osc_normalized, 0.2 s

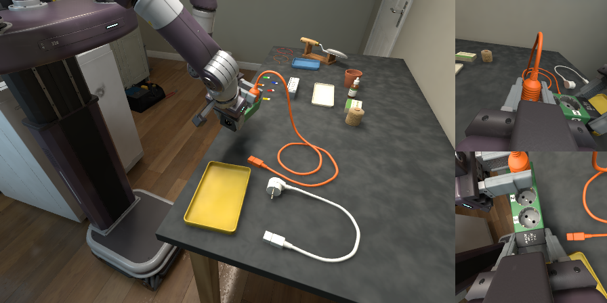R 495 98 976, -12 51 -85, 97 -11 -21, 55. L 523 221 998, 97 -12 -20, -12 -99 1, 35. Camera 745 -439 1362, -33 68 -65, 90 43 0

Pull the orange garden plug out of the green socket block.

[0.000, 0.000, 0.000, 0.000, 0.000, 0.000, 0.05, 0.003, 0.001, 0.016, 0.003, -0.048, 0.002, 0.45]
